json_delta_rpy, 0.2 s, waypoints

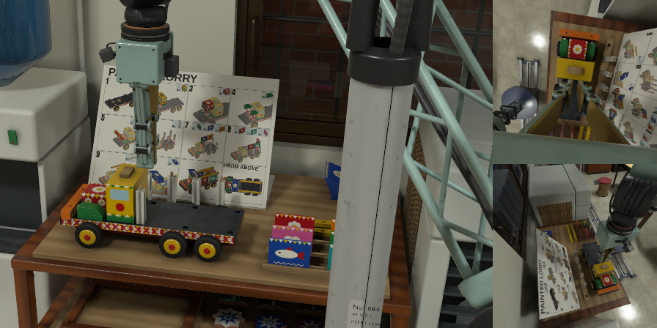R 675 611 195, 0 0 -100, 100 0 0, 13. Camera -606 243 756, 91 12 -40, 15 -99 4

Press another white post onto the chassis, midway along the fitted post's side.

{"arm": {"position": {"x": 48.3, "y": 13.2, "z": 2.0}, "rotation": {"roll": 0.2, "pitch": -0.4, "yaw": 0.0}}}
